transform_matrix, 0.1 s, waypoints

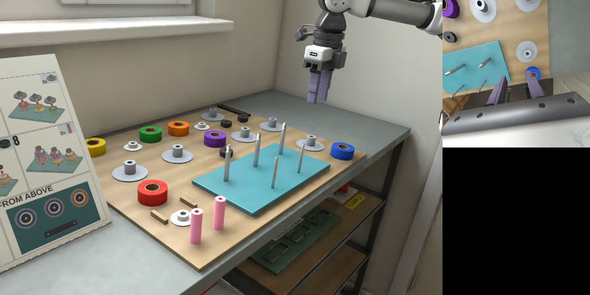R 586 -142 156, -1 0 -100, 0 -100 0, 40. Base. Camera 185 676 404, 59 -70 -41, -74 -67 7
matrix: 1.000 0.001 -0.007 0.586 0.001 -1.000 0.003 -0.142 -0.007 -0.003 -1.000 0.156; gripper: 0.040
base: 0.000 0.000 0.000

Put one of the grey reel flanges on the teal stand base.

matrix: 1.000 0.001 0.000 0.600 0.001 -1.000 0.001 -0.174 0.000 -0.001 -1.000 0.089
